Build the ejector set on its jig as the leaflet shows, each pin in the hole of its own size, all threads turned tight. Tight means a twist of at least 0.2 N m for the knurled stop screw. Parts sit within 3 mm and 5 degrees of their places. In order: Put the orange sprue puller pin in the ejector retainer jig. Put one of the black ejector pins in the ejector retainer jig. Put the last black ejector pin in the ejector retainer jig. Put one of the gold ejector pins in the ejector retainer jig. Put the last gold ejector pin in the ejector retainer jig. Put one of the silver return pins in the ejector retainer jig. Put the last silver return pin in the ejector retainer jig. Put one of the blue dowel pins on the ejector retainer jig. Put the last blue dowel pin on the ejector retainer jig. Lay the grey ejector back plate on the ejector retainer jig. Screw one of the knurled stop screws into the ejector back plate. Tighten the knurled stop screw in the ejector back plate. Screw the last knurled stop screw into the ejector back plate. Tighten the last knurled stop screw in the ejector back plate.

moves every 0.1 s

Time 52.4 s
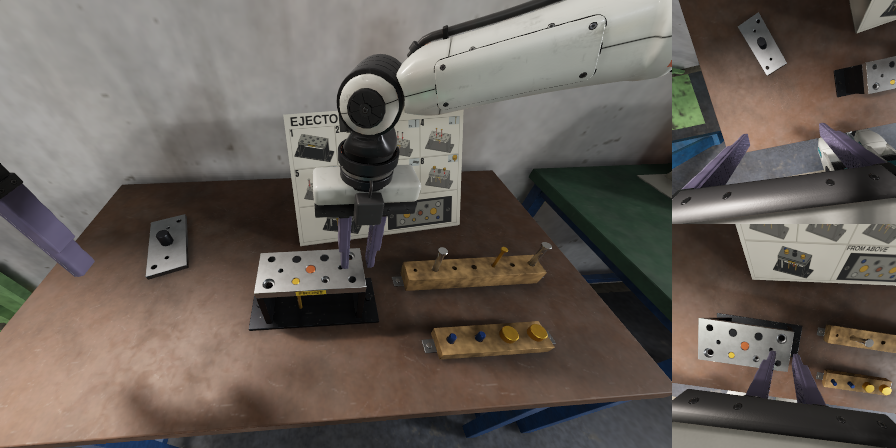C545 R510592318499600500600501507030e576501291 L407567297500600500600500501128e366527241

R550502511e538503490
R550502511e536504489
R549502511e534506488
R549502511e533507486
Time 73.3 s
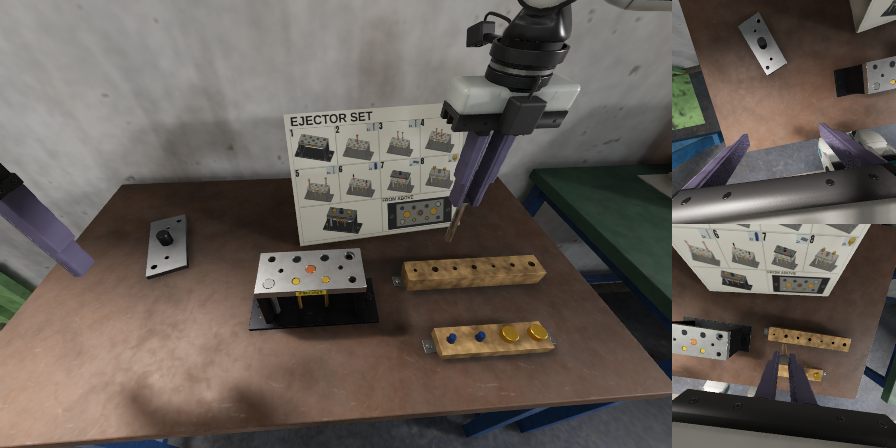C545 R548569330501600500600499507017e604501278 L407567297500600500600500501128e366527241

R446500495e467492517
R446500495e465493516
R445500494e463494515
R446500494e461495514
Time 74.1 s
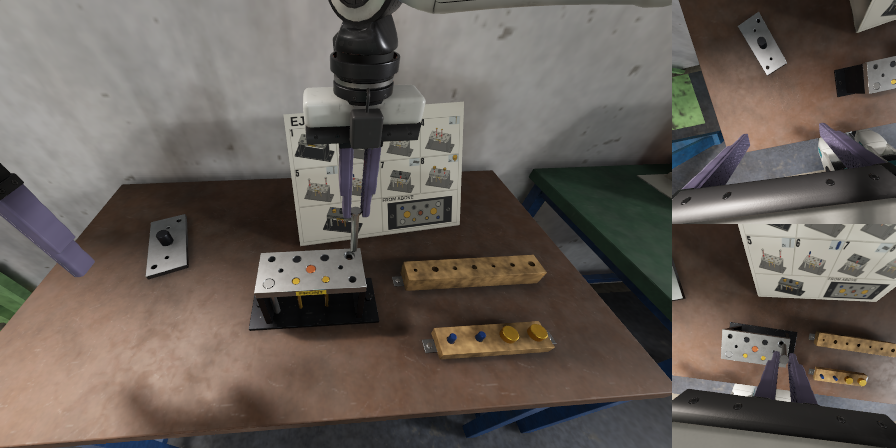C545 R508571326501600500600499507017e574497290 L407567297500600500600500501128e366527241

R494508500
hold
R500500500
hold
hold
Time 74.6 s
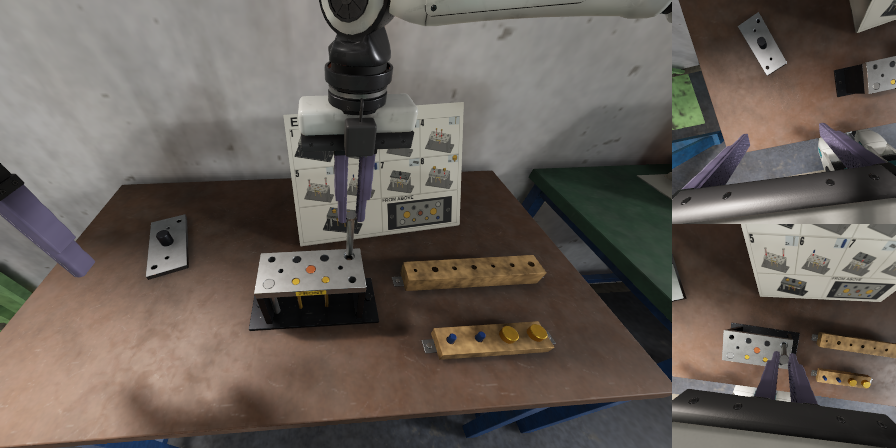C545 R507573326500600500600500507017e573498291 L407568297500600500600500501128e366527241

hold
R501505500
R500511499
R500516499
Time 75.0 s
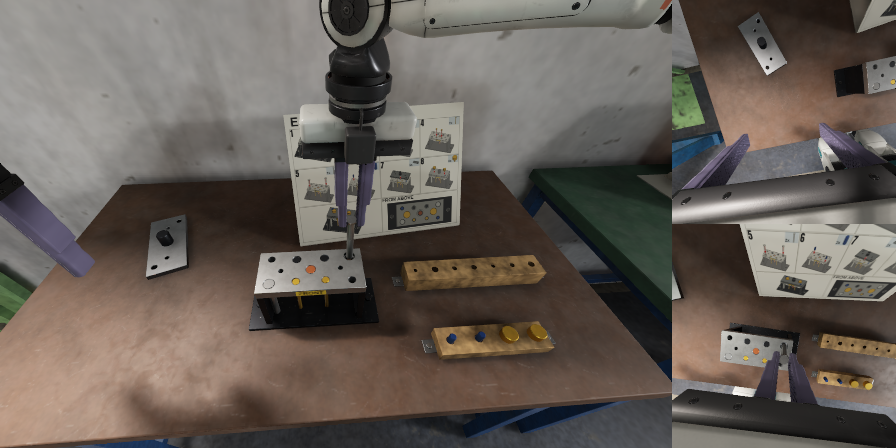C545 R507576326500600500600500507017e573499291 L407568297500600500600500501128e366527241

R500519500
R500527500
R500533500e499512506
R500533500e498511505
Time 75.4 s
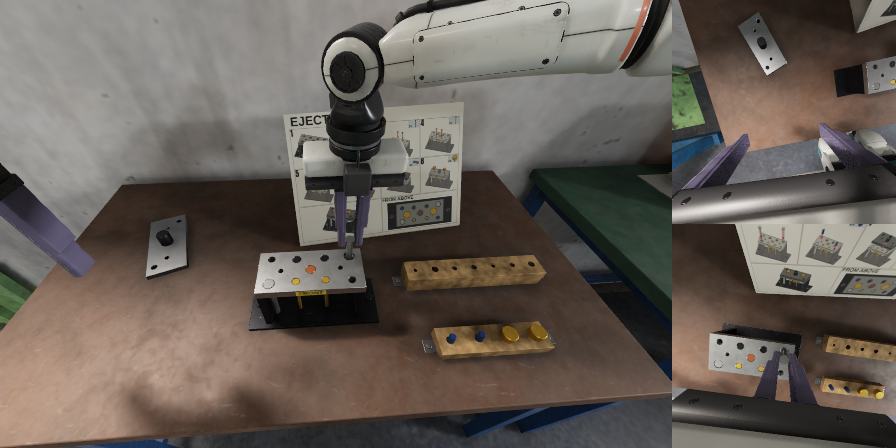C545 R507587326500600500600500507017e573504294 L407568297500600500600500501128e366527241

R501528500e499511505
R500519499e500509504
R500511500e500505502
R500505500e499502501
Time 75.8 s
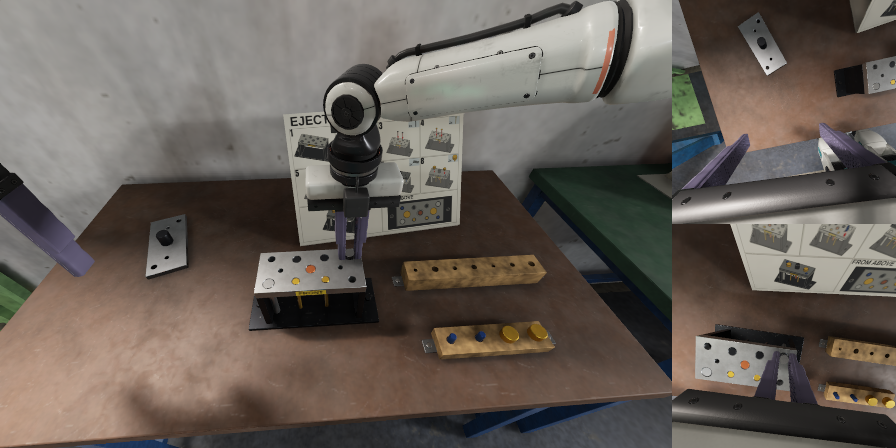C545 R507596326500600500600500507017e572508295 L407567297500600500600500501128e366527241

hold
hold
hold
R500500500500500500513
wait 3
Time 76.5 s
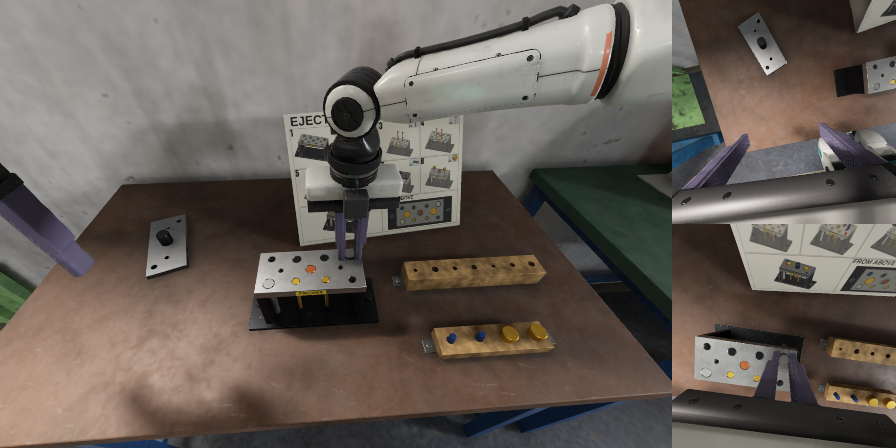C545 R507597326500600500600500507027e572508295 L407567297500600500600500501128e366527241

hold
hold
R503495498
R508486495
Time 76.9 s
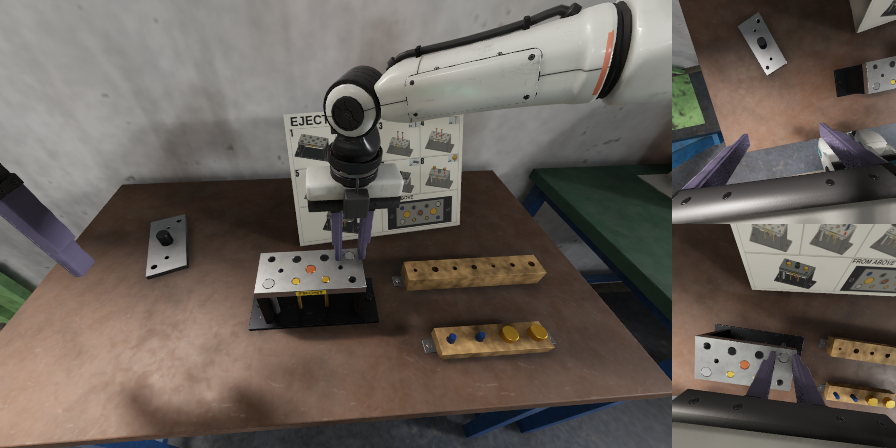C545 R507596326500600500600500507030e573507295 L407568297500600500600500501128e366527241

R519485488
R533494479e534489486
R542503474e541492483
R543510473e542497482
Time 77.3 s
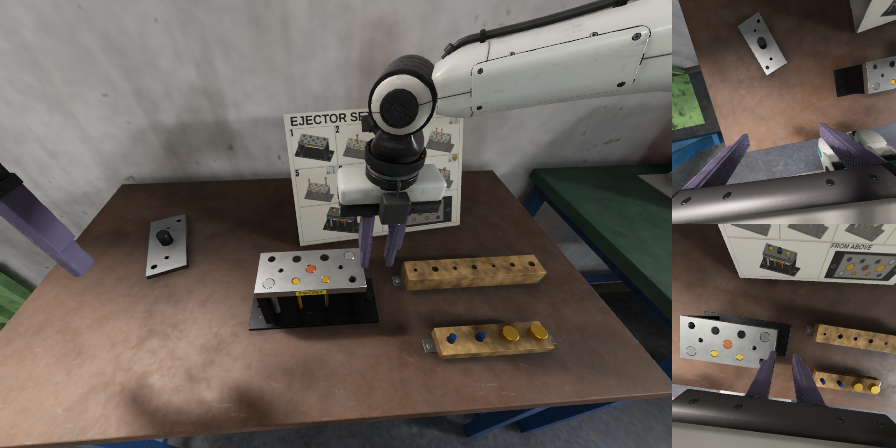C545 R520593318500600501600500507030e587503289 L407567297500600500600500501128e366527241

R542515473
R541520474
R540523475
R539524476
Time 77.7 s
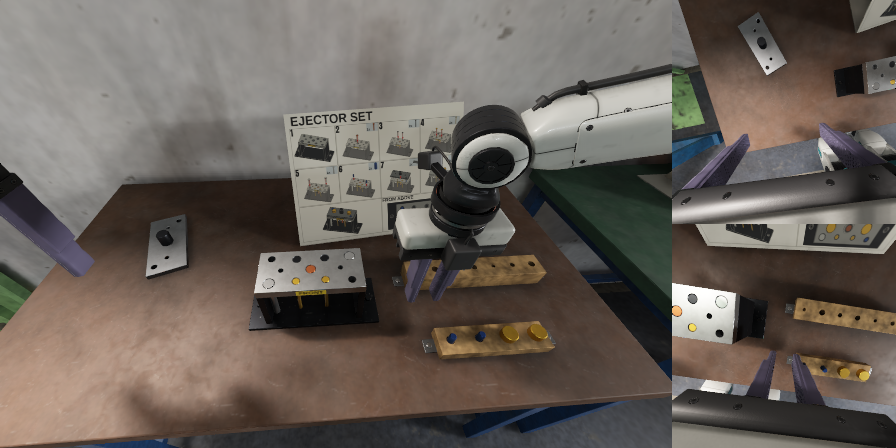C545 R536600308500600501600500507030e604506281 L407567297500600500600500501128e366527241

R535524478e533521482
R527523482e528525486
R518523489e520527492
R510525494e510523499
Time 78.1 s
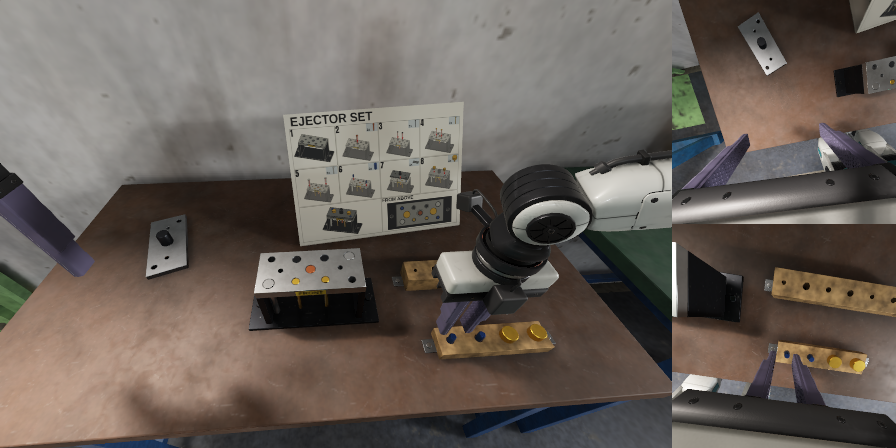C545 R550610299500600500600500507030e617517275 L407567297500600500600500501128e366527241

R505524497e501516504
R502518499e497507505
R500511500e499504503
Re500501501
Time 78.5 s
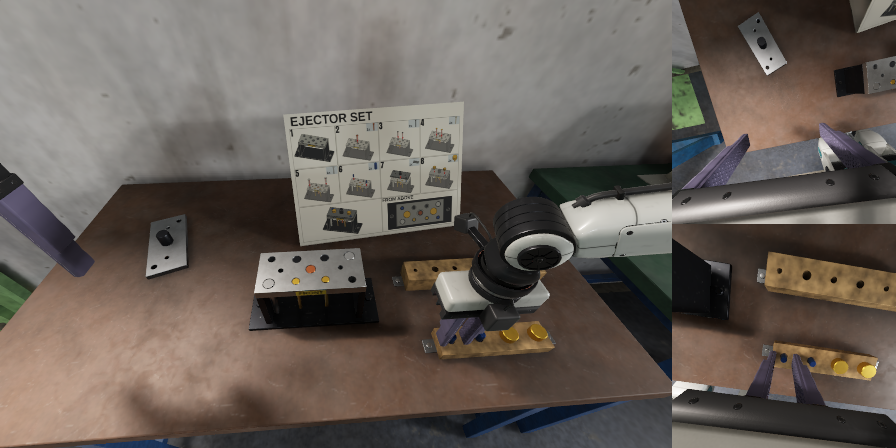C545 R552619298500600500600500507030e617521276 L407568297500600500600500501128e366527241

hold
R500500500
hold
hold
hold
R500500500500500500470
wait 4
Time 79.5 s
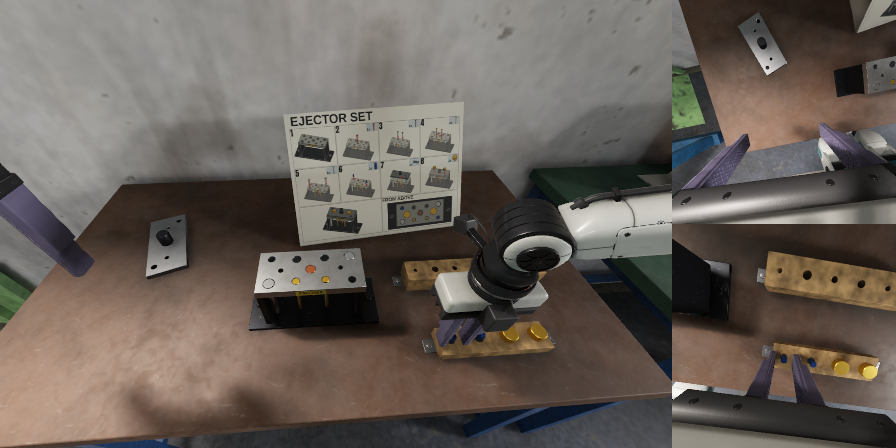C545 R552620298500600500600500507030e617521276 L407567297500600500600500501128e366527241

hold
hold
hold
R500493500
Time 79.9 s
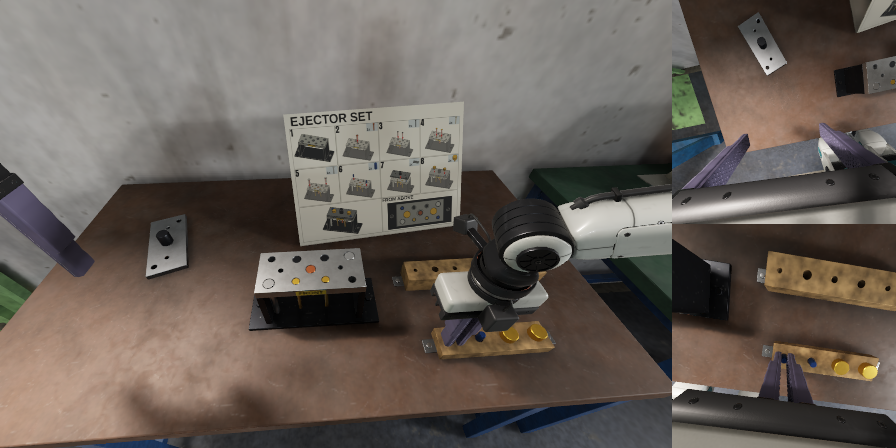C545 R552620298500600500600500507010e617521276 L407567297500600500600500501128e366527241

R500480500
R494469502
R483463506
R473461509
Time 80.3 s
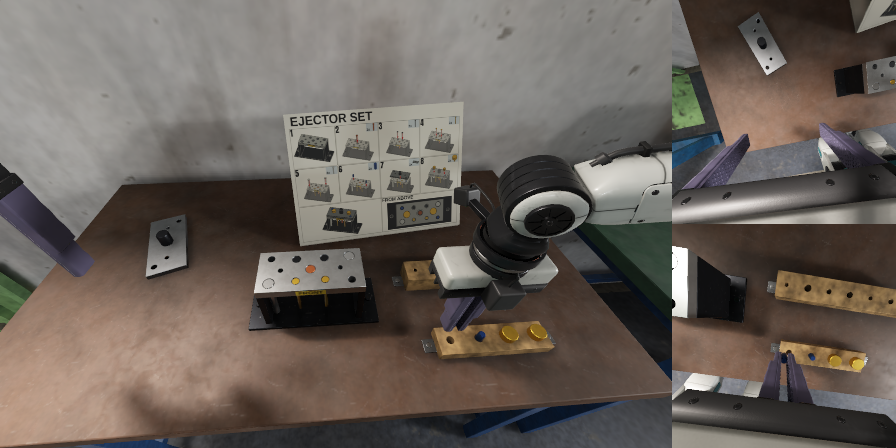C545 R547605300500600501600500507010e616516276 L407567297500600500600500501128e366527241

R467463511e474477515
R464466512e470478516
R462469512e468481516
R459474513e465485517
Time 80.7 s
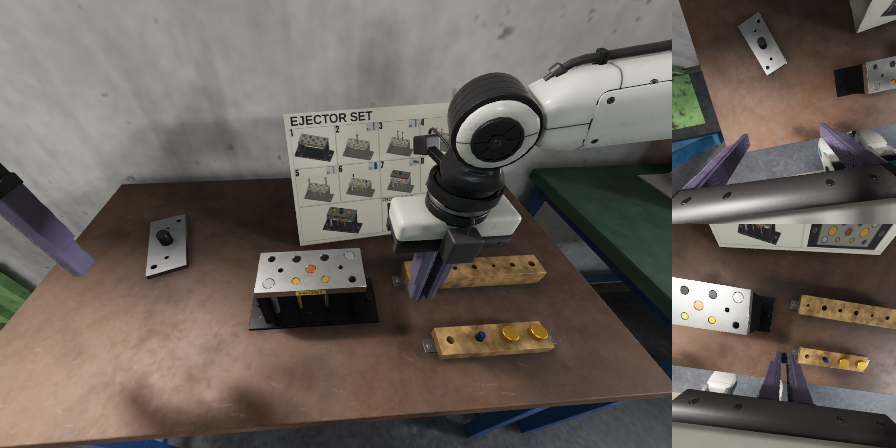C545 R533592304501600500600499507010e603507283 L407567297500600500600500501128e366527241

R457480514e461489518
R454486515e458493518
R453493516e456497517
R452498516e455501515
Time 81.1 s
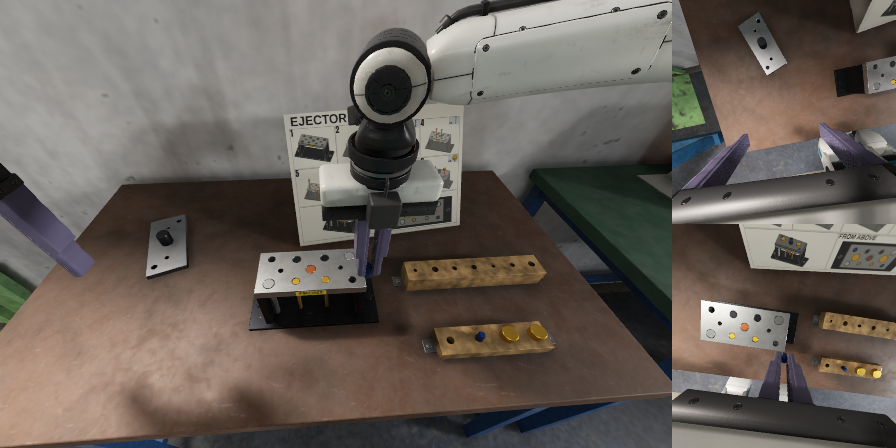C545 R513586310501600499600499507010e583503291 L407567297500600500600500501128e366527241

R452500517e454504513
R451500517e454506510
R452500516e453507507
R453501516e453509504
